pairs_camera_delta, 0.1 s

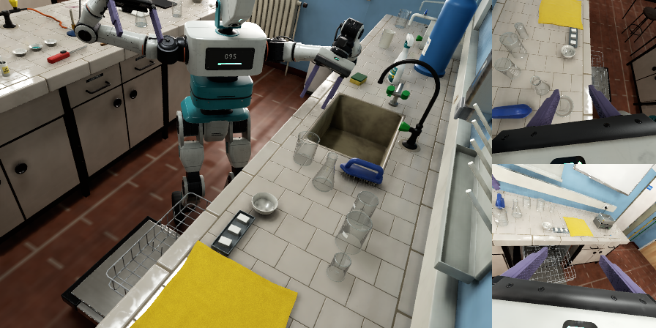R -341 -418 1138, 31 92 -22, -74 9 -67, 128. L 233 -221 1217, -46 87 19, -88 -47 4, 72. Camera 1766, 12 -76 -64

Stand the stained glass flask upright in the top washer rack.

R: position x=+0 y=+0 z=+0 | L: position x=+21 y=+45 z=-5 rotation rx=+2.9 ry=-3.0 rz=-8.5
